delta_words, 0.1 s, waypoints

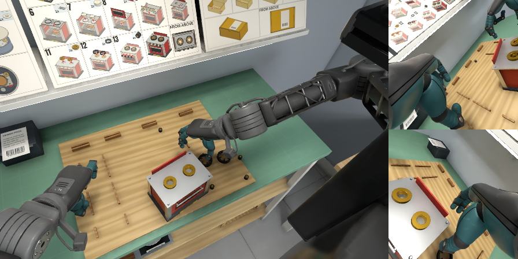R 59 631 417, -4 100 1, -87 -4 49, 69, tips 15 5 125, 24 89 125, 6 88 125, -10 40 66. L -199 587 256, 3 96 26, -11 27 -96, 32, tips 15 -14 108, 15 -79 109, 6 -43 74, -10 -40 66. Base. Camera 798, 7 79 61, 100 -9 0

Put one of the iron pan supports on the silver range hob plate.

R right 13 down 13 away 16 cw 5 open 1t500500500i500500500m500500500r500500500 L up 1 open 1t500500500i500500500m500500498r500500500 B500500500
